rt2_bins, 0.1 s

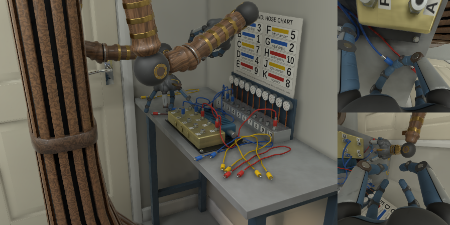R 473 72 1177, -22 80 -56, 59 56 58, 52, tips 0 -36 179, 36 0 179, 0 36 179, -36 0 179. L 404 238 857, 7 -6 -100, -62 -78 0, 0, tips 0 8 161, 128 0 171, 0 -9 161, -121 1 174. Camera -202 -1204 1485, 35 86 -38, 92 -39 -3

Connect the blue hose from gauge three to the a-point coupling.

0 132 132 124 128 128 128 187 128 128 128 128 128 128 128 128 128 128 128 128 132 127 140 126 127 126 254 128 128 128 128 128 128 128 128 128 128 128 128
